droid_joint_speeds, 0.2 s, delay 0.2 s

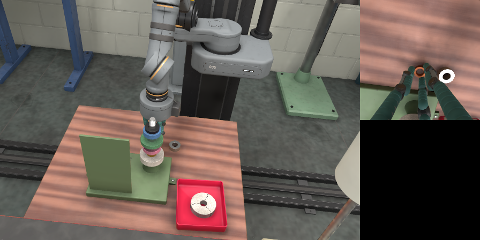R joints 83 -77 40 113 -8 31 -66, 422 -195 740, 0 0 -100, -78 63 0, 27. Torso joints 654. Base. Camera 1136 -118 1499, -74 0 -67, -7 99 8

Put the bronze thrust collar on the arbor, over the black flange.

[-0.10, 0.10, -0.44, 0.04, -0.13, 0.46, -0.13, 0.85, 0.000, 0.000, 0.000, 0.00]
